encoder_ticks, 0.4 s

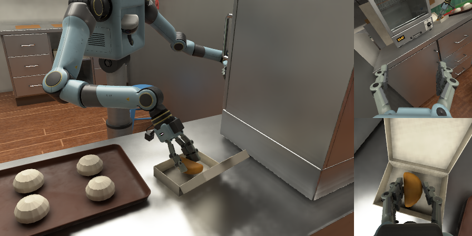R joints 4 48 92 35 -58 22, 523 -552 43, 60 -18 -78, -29 -96 -1, 47. L joints 32 31 39 109 -88 51, 567 352 76, 41 -90 -15, -85 -32 -43, 104. Torso joints 539. Camera 678 -1248 542, -24 87 -44, 96 28 3
2095,2597,3097,2446,1386,2301,47,2418,2406,2494,3288,1046,2633,104,539

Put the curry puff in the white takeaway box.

2080,2564,3093,2364,1421,2359,60,2419,2405,2492,3287,1045,2632,104,539
